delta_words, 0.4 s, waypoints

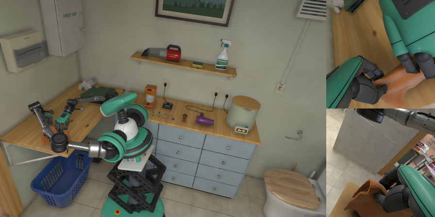R -609 1024 1238, -5 97 -23, -31 -23 -92, 4, tips 17 41 122, 20 62 126, 4 59 126, -13 55 122, -28 55 109. L -738 1024 1268, -6 97 -22, -12 -23 -97, 5, tips 17 -40 123, 22 -60 125, 4 -60 125, -12 -56 122, -28 -57 109. Base. Camera 2011, 5 52 85, 99 -10 0

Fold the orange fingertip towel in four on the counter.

R right 1 down 11 away 8 tipnear 3 tipleft 1 close 4t501521490i500482493m500492497r500499500l500500500 L right 1 down 12 away 8 tipnear 3 tipleft 1 close 5t501478490i498515494m500508497r500502499l500501500 B500500500
